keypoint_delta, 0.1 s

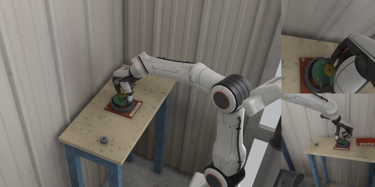R -58 1080 1243, -1 100 -1, -51 1 86, 22, tips 24 36 155, 24 96 156, 9 62 105, -14 57 94, -31 55 84. Camera 1880, 1 65 76, 100 -2 0

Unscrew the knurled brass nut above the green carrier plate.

R500499498495499495508499511t500499501i500500500m500500500r499500499l500500499
